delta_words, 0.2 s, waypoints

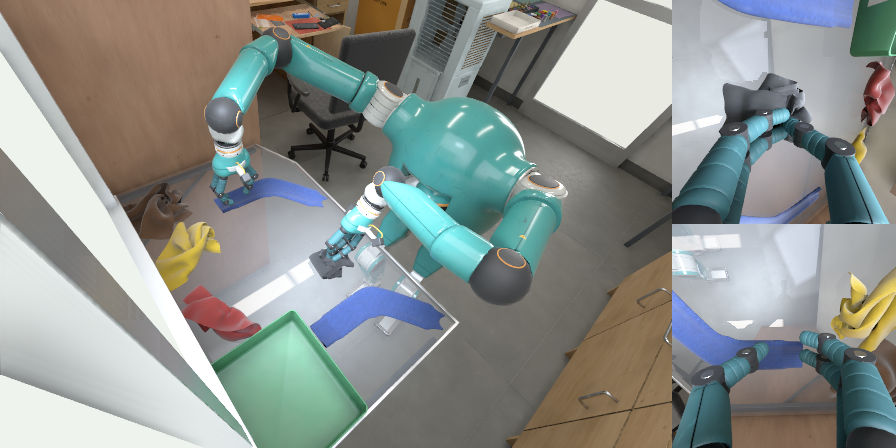R -184 640 584, 0 100 1, -76 0 -64, 34, tips 0 -26 145, 12 25 147, -12 25 146. L 76 686 447, -44 85 -29, -71 -52 -48, 0, tips 0 8 145, 12 -2 146, -12 -3 146. Base. Camera 1574, 9 78 62, 99 -12 0

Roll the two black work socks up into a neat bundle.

R right 0 tipaway 0 open 1t500500500i500500500m500500500 L right 6 away 4 tipaway 0 open 33t500518500i500479500m500479500 B500500500
